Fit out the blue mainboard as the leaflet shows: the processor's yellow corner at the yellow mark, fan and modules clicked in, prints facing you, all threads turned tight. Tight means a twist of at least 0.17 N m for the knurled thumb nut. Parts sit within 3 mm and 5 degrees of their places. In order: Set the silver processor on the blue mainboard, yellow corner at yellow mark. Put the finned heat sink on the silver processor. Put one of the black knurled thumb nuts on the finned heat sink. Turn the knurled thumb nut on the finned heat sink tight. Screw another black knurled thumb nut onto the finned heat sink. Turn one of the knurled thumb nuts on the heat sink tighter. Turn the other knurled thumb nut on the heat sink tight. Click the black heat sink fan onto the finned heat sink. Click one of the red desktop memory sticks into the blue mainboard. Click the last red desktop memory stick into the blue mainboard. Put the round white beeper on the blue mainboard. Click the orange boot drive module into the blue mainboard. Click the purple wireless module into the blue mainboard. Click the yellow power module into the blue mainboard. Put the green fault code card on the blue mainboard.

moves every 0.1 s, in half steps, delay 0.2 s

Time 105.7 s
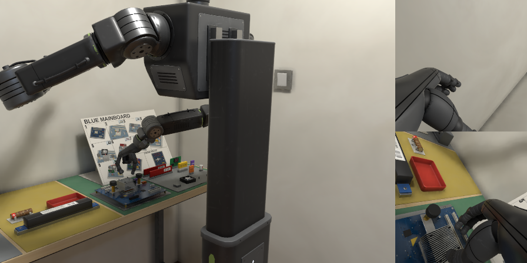C511 R429602573499600500401499514032t512517604i520561605m506561605r492534555l482533550e521542598 L384501582574483565567527431080t513510603i518411604m503411605r489410602l476412586e388514467

R462506458500458500500
R468508462498460501500
R477510473498468501500
R488508481498476501500
R494506492500486500500
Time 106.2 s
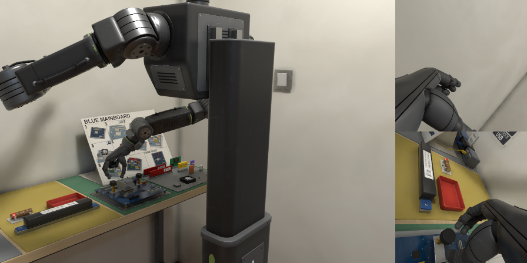C511 R421604564499600500401499484032t512517604i520561605m506561605r492534555l482533550e509539599 L384501582574483565567527431080t513510603i518411604m503411605r489410602l476412586e388514467

hold
R502500499
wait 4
R504498500
hold
hold
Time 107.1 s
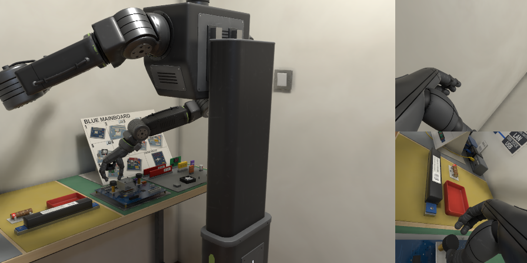C511 R420605563500600500403500478032t512517604i520561605m506561605r492534555l482533550e507538599 L384501582574483565567527431080t513510603i518411604m503411605r489410602l476412586e388514467

hold
R503506501
R503514501t501505499i500498500m500497499
R502520499t500501500i500499500m500499500
R502520499t501504500i500498500m500498500
R503514501501500502500t500499500i500500501m500500501
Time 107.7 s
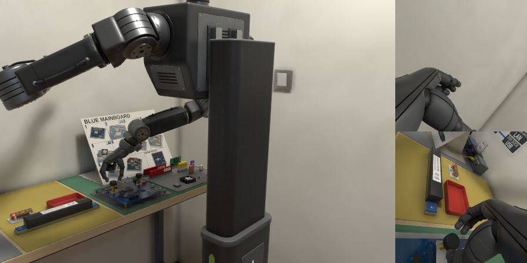C511 R420606563500600500402500478029t512519604i520561605m506560605r492534555l482533550e507538598 L384501582574483565567527431080t513510603i518411604m503411605r489410602l476412586e388514467

Rt500499500i500500501
R502502499i500501500
Ri500500499
hold
hold
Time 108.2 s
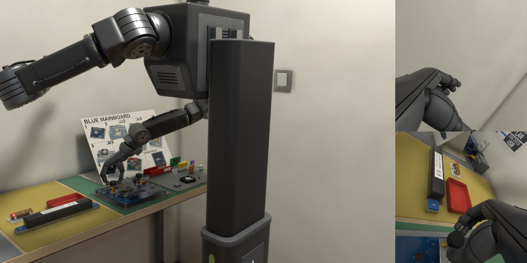C511 R420608563499600500403499478029t513519604i520560606m506560606r492534555l482533550e507539598 L384501582574483565567527431080t513510603i518411604m503411605r489410602l476412586e388514467

hold
R503498497499500498500t500502500i500498500m500496499
Rt500507500i500493500m500494499
Rt500509500i500490500
Rt500504500i500496500m500498500
Rt501500500i500501500m500499500
Rt502514496i499495498m499493497r500500499
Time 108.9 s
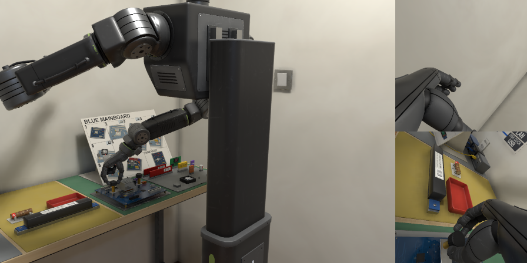C511 R420608563500600500402500478020t512523605i520554605m506556605r492534555l482533550e507539597 L384501582574483565567527431080t513510603i518411604m503411605r489410602l476412586e388514467

Rt503528489i498487495m499486494r500500497l500500498
Rt504536482i497482493m499482491l501500498
R502498499501504502500
R500498500500520500500i497483493m499481491r500500498l501501498
R500498500500540500500t503531485i498485494m499483492r500500498
R500498500500556500500t504534483i498483494m500481492r500500498l500500498
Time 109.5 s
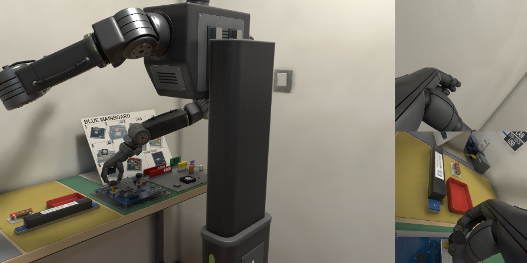C511 R420609563500600500402500481017t512525604i519553605m505555605r492534552l482533547e508540597 L384501582574483565567527431080t513510603i518411604m503411605r489410602l476412586e388514467

R501498502501564502500r500500498l500500498
R501498502501566502500t508534482i498485494m500481491r500500498e512538442
R501500502500566500500t509533484i498486495m497481491r500500498l500500498
R502498504500566500500t511530486i498488495m497482492r500501498
R502498504502566499500t513528487i497490496l500501498
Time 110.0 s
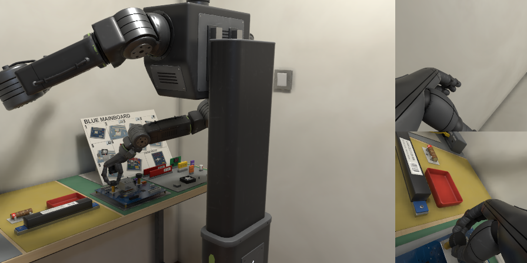C511 R420608562499600499403500524016t506525603i521550604m507556605r492534549l482534545e512548586 L384501582574483565567527431080t513510603i518411604m503411605r489410602l476412586e388514467

R502498504502566499500t515527489i497492497m499483492l500501499
R502498504502564499500t516525490i497493498m497484493r500501499
R504498505500552500500t518524491i498494498
R504498505500538500500t520524491i498495498
R504498505502528499500t521523491r499501499
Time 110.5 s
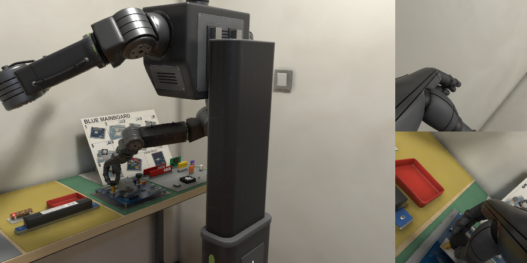C511 R419609562499600499423500563015t503526603i521549604m507556606r492535547l482535543e510553573 L384501582574483565567527431080t513510603i518411604m503411605r489410602l476412586e388514467

R503498501500496500500i497495498
Rt513522491
R508500503t494514495i498493498m498486495
Rt491505499
Rm499489495
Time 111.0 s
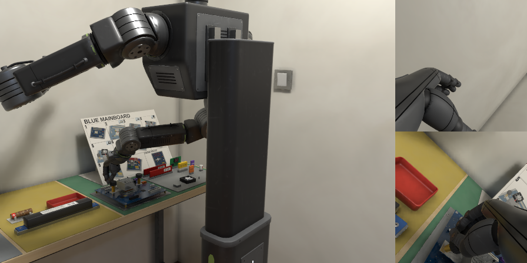C511 R418608563499600499425500566000t524543598i519548604m506552605r491536547l482535543e509553571 L384501582574483565567527431080t513510603i518411604m503411605r489410602l476412586e388514467

R513500499500496500500i499492497m499488495
R519500498501484497500t492501501i499493498m499489496
R524500500501474497500t492499501i500494498m499490496
R522502501501474497500t493492503i500498499m500495497r500500501l500500501
R522502499501482497500t491480506i501506500m500502499r500499503l501499505
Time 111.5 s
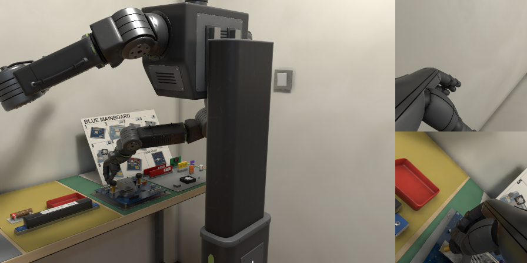C511 R419608563499600499421500561000t524545598i519549605m505553606r491536547l482535543e510553573 L384501582574482565568527431080t513510603i518411604m503411605r489410602l476412586e388514467

R520502500502490499500t491473507i500510500m500507499r500499505l500499504
R517502499502494499500t487470507i500510500m500507499
Rt485467506m500505499l500500501
R508506503499496498500t484473502r500500502l500500501
Rt496494500m500501500l500500501
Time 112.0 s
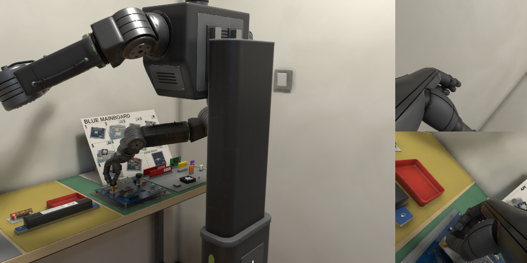C511 R421608563499600501416499555030t515520604i520562605m505562605r491535552l481534547e512553575 L385501582574483565567528431080t513510603i518411604m503411605r489410602l476412586e388514467

Rt501504500m500499500r500500502l500500501
Rt503508501i500498501m500499501r500500502l501500501
Rt502506500i500499500
Rt501503500i500499500l501500501
R502498499500498500500t501503500i500499500m500498500r500499501l500499501
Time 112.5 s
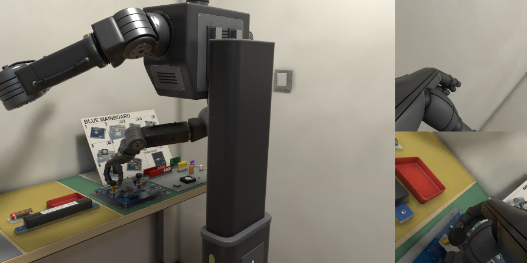C511 R421609563500600500416500554033t512516605i520561606m505561605r491535554l482534549e512553576 L384501582574483565567527431080t513510603i518411604m503411605r489410602l476412586e388514467

R500498500500484500500t501503499i500497499m500498499
R500498500501470502500t501509498i499494499m500495498r500500499l500500499
R500498500499460503500t501514497i499492499m500493498r500500497l501500498
R500498500499456503500t500498501i500500501m500500501r500500501l501500501e499480548
R498496501498456501500l500500501
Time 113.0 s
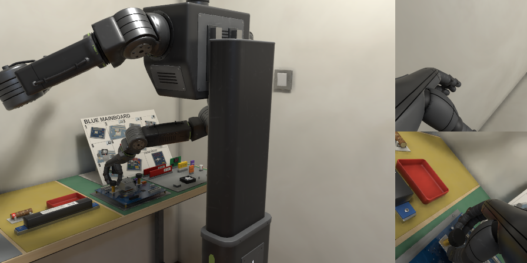C511 R420609563500600500409500542021t513525603i520558605m505558604r491534554l482533549e513551579 L384501582574483565567527431080t513510603i518411604m503411605r489410602l476412586e388514467

R498498501500448500500t499492501r500500502
R500498500500422500500t499496501i500501500
R500498500500406500500t500499500
R502498504498426501500
R502496506498460501500
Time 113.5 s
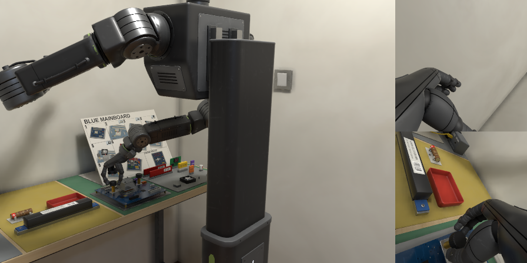C511 R420609562500600501400500496029t512518605i520560606m505560606r491534555l482533550e510544592 L384501582574483565567527431080t513510603i518411604m503411605r489410602l476412586e388514467

hold
hold
hold
R502500499t500501500i500498500m500498500
Rt500505500i500494500m500494500
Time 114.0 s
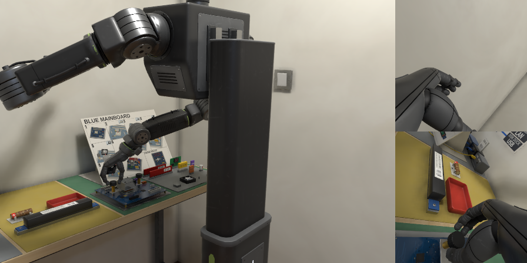C511 R420608563499600500402499478029t513519604i520560606m505560606r491534555l482533550e508540597 L384501582574483565567527431080t513510603i518411604m503411605r489410602l476412586e388514467

R500500500500502500500i500494500
R502500499500520500500t500505500i500493499m500494499
R502500499500540500500t500501500i500498499m500498499e515526469
R504500498500556500500t501515496i499493498m500492497r500500499
R504498498500564500500t504528488i498487495m499486493r500500497l501500498
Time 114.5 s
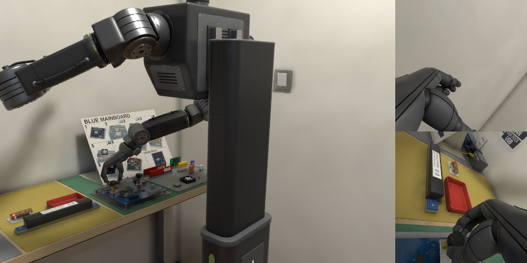C511 R420609563500600500401500487021t512522605i520554605m505555606r491534555l482533550e509542594 L384501582574483565567527431080t513510603i518411604m503411605r489410602l476412586e388514467

R503498501500566500500t506537482i497482493m499481491
R503498501501564502500t507535482m499481490
R502498504501546502500i497483493m500479490r500500498l501500498
Rt510534483r500500498
Rt512533484i497485494m501480490r500500498l500500498
